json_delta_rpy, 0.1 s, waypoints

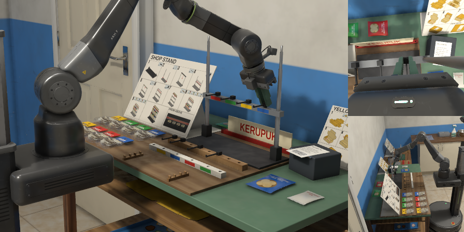R 705 -213 207, 45 0 -89, 1 -100 1, 14. Base. Camera -607 -1383 617, 60 76 -26, 78 -62 1

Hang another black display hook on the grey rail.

{"arm": {"position": {"x": 0.2, "y": -0.1, "z": -3.9}, "rotation": {"roll": 0.3, "pitch": 0.3, "yaw": 0.0}, "grip": 0.25}, "base": {"forward": 0.3, "left": 0.4, "turn_left": 0.0}}
